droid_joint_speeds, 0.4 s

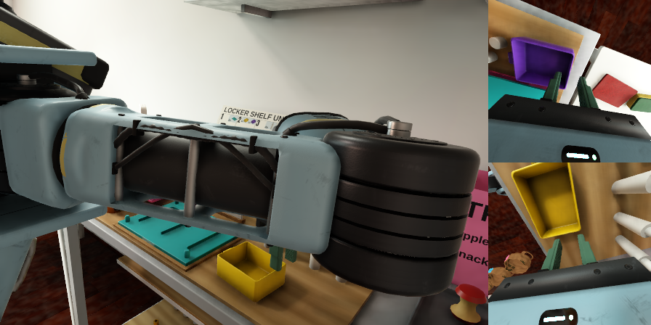R joints 117 77 -98 124 -95 83 -36, 397 -368 82, 0 0 -100, 99 -13 0, 32. L joints 113 78 -93 123 85 -84 49, 401 377 82, 1 0 -100, -7 100 0, 32. Torso joints 402. Base. Camera -61 -621 417, 76 58 -29, 62 -78 5

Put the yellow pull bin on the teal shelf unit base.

[-0.03, -0.38, 0.06, -0.11, 0.02, 0.03, 0.27, 0.71, 0.00, 0.00, 0.00, 0.00, 0.00, 0.00, 0.00, 0.71, 0.000, 0.000, 0.000, 0.000]
